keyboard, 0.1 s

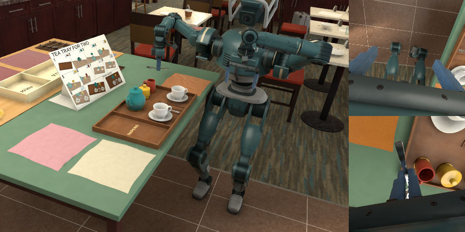R -35 676 1727, 0 100 0, 14 0 -99, 7. L 331 551 1306, 0 100 0, -90 0 44, 110. Base. Camera 810, 4 49 87, 100 -8 0

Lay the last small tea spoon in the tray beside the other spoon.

R> d7 s18 e2 x2
